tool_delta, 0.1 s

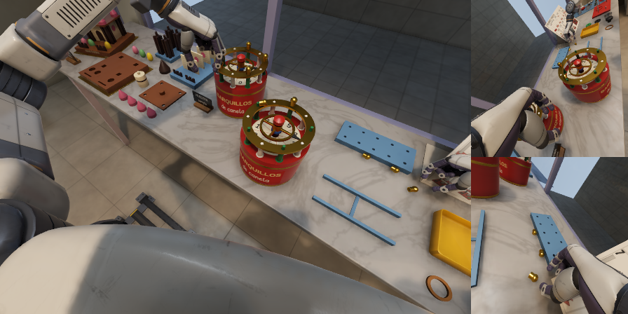R 580 496 236, -17 98 -4, -22 0 98, 15, tips 15 26 124, 15 68 125, 7 44 74, -10 40 66, -22 39 59. L -80 278 466, 0 100 0, -98 0 -17, 37, tips 15 -21 124, 24 -73 126, 6 -73 125, -10 -40 66, -21 -39 59. Camera 550, 0 84 55, 100 0 0

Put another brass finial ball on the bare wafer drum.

R509501521500500500499t500500500i500500500m500500500r500500500l500500499 L500500500t500500500i500500500m500500500r500500500l500500500
